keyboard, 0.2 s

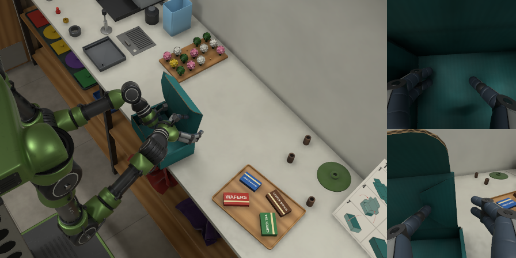R 75 1511 1090, 79 37 49, 53 0 -85, 75, tips 0 -48 146, 12 44 147, -12 44 147. L -42 1658 1181, 39 89 22, 40 5 -91, 67, tips 0 42 144, 12 -43 147, -12 -43 145. Base. Camera 1679, 4 81 58, 100 -5 0

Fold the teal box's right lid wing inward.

R> a23 s24 k3 q1 j3 x1 thumb 0 2 0 L> z4
